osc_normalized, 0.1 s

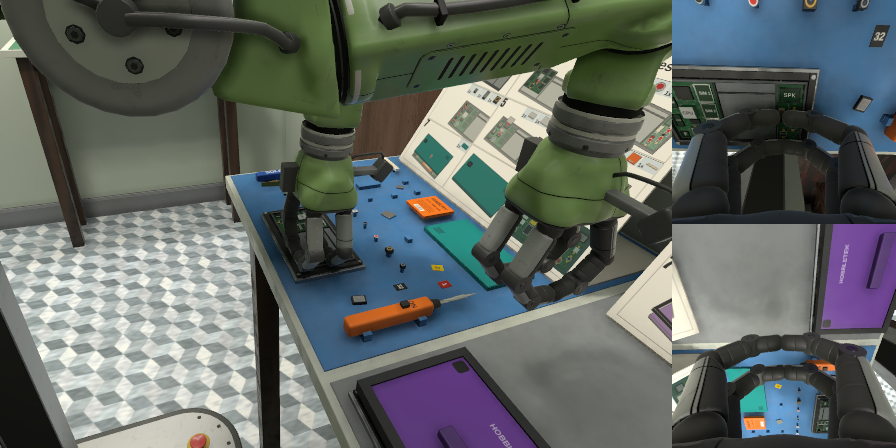R 453 -265 86, 0 0 -100, -100 0 0, 0, tips 18 -8 127, 18 4 126, -18 6 126, -18 -6 127. L 315 -56 8, -8 -1 -100, 0 -100 1, 1, tips 18 5 128, 18 -12 129, -18 -5 129, -18 5 130. Base. Camera 147 -485 350, 36 77 -53, 92 -39 6

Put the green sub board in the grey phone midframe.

[0.000, 0.000, 0.000, 0.000, 0.000, 0.000, 0.92, 0.000, -0.005, 0.007, 0.000, 0.012, 0.005, 0.000, 0.007, 0.007, 0.000, -0.008, 0.007, 0.003, 0.003, 0.030, 0.000, 0.000, 0.000, 1.00, 0.000, 0.000, 0.000, 0.000, 0.000, 0.000, 0.000, 0.000, 0.000, 0.000, 0.000, 0.000, 0.000, 0.000, 0.000]
